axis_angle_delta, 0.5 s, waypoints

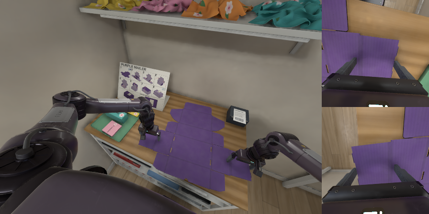R 511 -271 12, -1 5 -100, -13 99 5, 110. L 443 263 14, 0 -3 -100, -13 99 -3, 110. Base. Camera 127 35 724, 61 29 -74, 43 -90 0

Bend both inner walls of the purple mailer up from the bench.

right position: -0.1 0.6 2.2; rotation: -0.99 -0.12 0.00 2.0
left position: 0.2 -1.3 2.0; rotation: 0.95 0.16 -0.28 0.8
base: -0.1 0.0 -0.1
